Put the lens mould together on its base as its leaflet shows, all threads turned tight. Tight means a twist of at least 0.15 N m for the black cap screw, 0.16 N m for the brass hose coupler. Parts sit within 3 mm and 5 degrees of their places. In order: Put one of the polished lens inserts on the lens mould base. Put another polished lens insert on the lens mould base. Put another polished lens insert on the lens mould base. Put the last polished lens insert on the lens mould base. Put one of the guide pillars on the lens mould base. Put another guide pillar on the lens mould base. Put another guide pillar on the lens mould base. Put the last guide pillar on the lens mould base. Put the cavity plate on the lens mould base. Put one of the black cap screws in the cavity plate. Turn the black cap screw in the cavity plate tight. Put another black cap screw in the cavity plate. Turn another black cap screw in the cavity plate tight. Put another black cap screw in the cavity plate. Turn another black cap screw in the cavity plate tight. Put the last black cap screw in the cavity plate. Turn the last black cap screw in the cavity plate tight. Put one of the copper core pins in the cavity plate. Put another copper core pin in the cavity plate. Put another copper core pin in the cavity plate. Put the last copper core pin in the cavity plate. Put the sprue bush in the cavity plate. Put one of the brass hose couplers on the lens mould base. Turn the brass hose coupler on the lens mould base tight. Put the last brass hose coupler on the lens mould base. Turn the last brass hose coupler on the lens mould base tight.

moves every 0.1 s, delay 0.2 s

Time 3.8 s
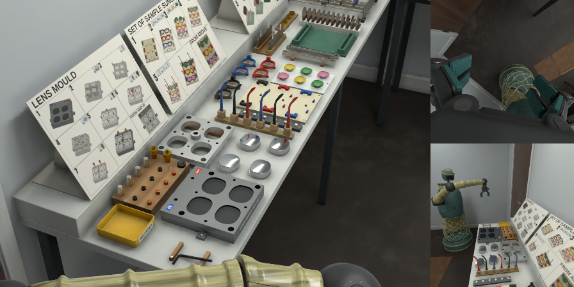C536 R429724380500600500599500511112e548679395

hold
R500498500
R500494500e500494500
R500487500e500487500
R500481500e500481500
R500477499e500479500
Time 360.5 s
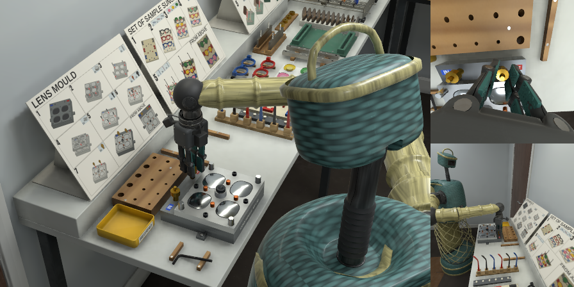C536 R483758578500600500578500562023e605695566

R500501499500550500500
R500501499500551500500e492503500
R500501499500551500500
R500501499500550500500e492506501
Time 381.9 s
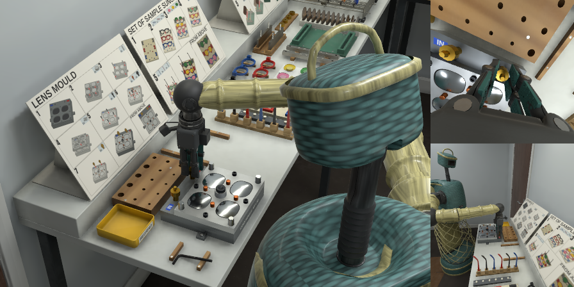C536 R483759578500600500539500592023e605696566

R500501499500550500500e492506501
R500501499500550500500e492506500
R500501499500551500500e492503501
R500501499500551500500
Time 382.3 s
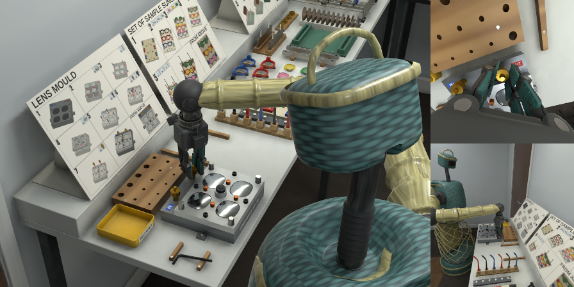C536 R483759578500600500591500541023e605696566

R500501499500550500500e492503500
R500501499500550500500
R500501499500551500500e492505501
R500501499500541500500
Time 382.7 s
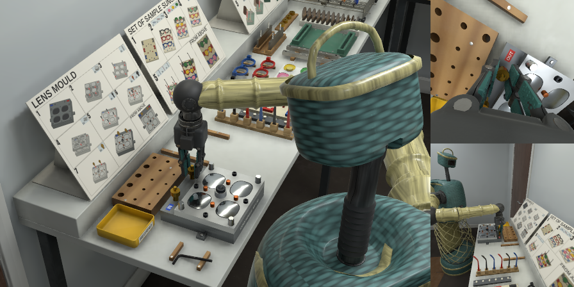C536 R483759578500600500594500467023e604695566

R500501499500521500500
R500501499500506500500
hold
hold
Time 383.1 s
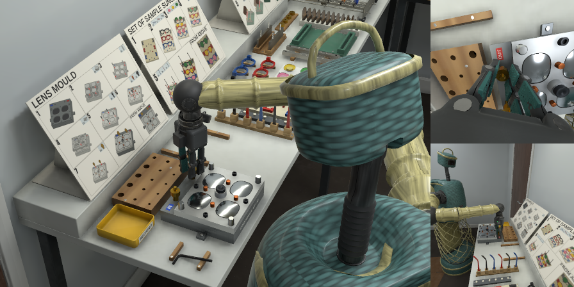C536 R483759578500600500562500422023e604695566

R500501499500500500512
hold
hold
R500501499500499500500
hold
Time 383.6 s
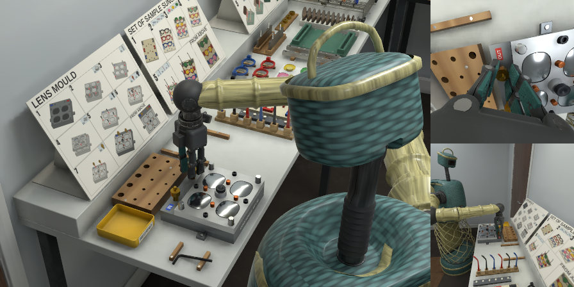C536 R483759578500600500561500421023e604695566

hold
hold
hold
R500499499500490500500
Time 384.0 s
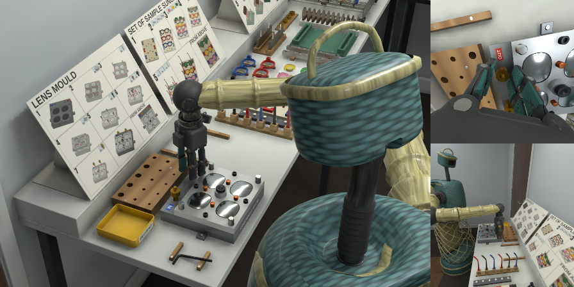C536 R483759578500600500562500421035e604695566

R500500499500471500500e494505500
R500500499500456500500e493508501
R501500499500450500500
R500499499500449500500e493504500
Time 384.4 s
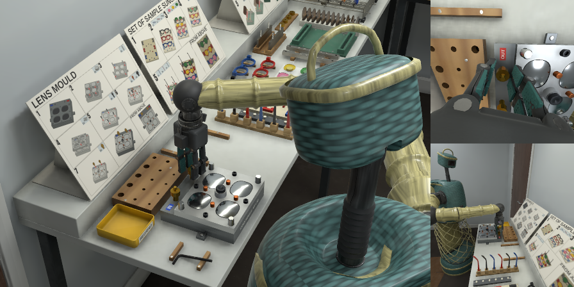C536 R483759578500600500581500442035e604694566

R500502498500450500500e493509501
R500500499500450500500e493508500
R501499499500450500500e493504501
R501502498500449500500e492508500
